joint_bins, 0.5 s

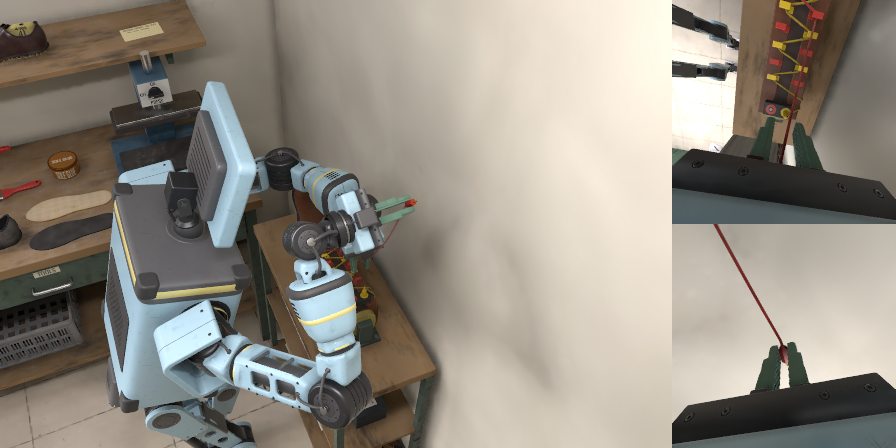R joints 127 54 -38 114 54 -90 79, 445 -314 752, 100 4 1, -4 79 61, 11. L joints 109 0 -80 75 89 -101 -16, 481 -57 274, 0 1 -100, 100 0 0, 26. Torso joints 472. Base. Camera -12 -1066 1617, 27 64 -73, 92 -38 0

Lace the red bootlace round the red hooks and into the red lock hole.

128 128 128 128 128 128 128 0 128 127 128 127 128 127 128 1 128 128 128 128
